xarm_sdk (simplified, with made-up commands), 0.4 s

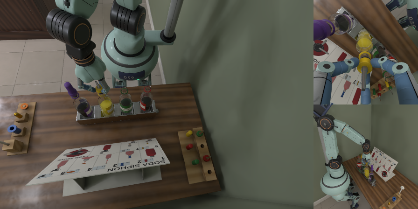R 268 -124 273, 4 7 -100, -26 96 6, 23, tips 0 -22 145, 16 9 145, -16 9 145. Base. Camera 613 -6 811, -43 15 -89, 12 99 10
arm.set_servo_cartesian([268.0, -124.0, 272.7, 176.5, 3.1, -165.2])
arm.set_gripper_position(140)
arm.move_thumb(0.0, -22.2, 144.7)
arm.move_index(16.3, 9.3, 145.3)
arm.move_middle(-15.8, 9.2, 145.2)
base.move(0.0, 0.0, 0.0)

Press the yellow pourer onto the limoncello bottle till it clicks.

arm.set_servo_cartesian([267.8, -124.1, 263.2, 176.5, 3.1, -165.2])
arm.set_gripper_position(43)
arm.move_thumb(0.0, 4.8, 128.6)
arm.move_index(-20.3, -9.8, 115.2)
arm.move_middle(20.3, -9.0, 116.2)
base.move(-0.1, 0.0, 0.0)
